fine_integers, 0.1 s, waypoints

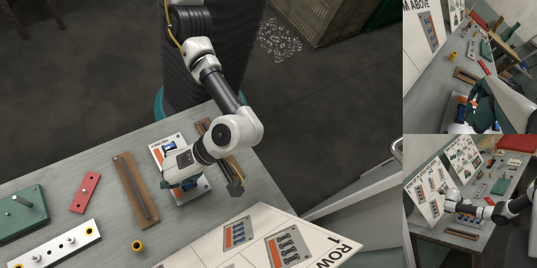R 462 -505 38, 0 -1 -100, -40 -91 1, 0, tips 18 35 106, 19 55 108, 7 44 68, -10 41 61, -22 40 55. Base. Camera 625 -629 684, -33 35 -88, 62 78 8
46176,-50483,3805,30682,-6471,-21,0,1782,3467,10587,1930,5493,10798,659,4384,6837,-986,4113,6078,-2169,4036,5538,0,0,0

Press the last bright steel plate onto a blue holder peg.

46221,-50313,3781,30690,-6621,-118,0,1720,3574,10536,1964,5255,10676,655,4390,6901,-1001,4027,6175,-2143,4035,5536,21,36,4
